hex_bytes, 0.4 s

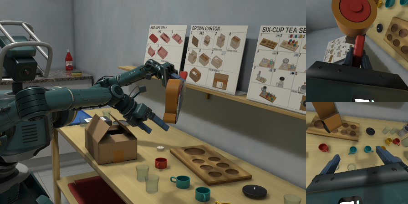R 17 371 1246, 74 64 21, 52 -33 -79, 110. L 130 247 1514, 62 27 -74, 11 90 42, 22. Base. Camera 616, 0 21 98, 100 -1 0

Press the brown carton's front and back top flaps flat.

800800800800800800003800800800800800800FF56687E699D
